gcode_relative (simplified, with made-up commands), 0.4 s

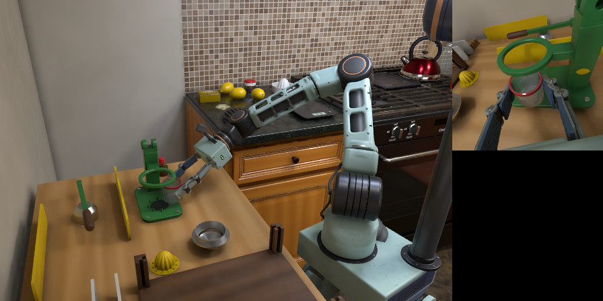R 331 -378 62, 86 4 -50, 4 -100 0, 55. Base. Camera 711 461 618, -50 -75 -43, -84 55 1

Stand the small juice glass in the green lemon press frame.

G91 G1 X34.1 Y-7.5 Z-11.9 A0.0 B0.0 C0.0 S46.4
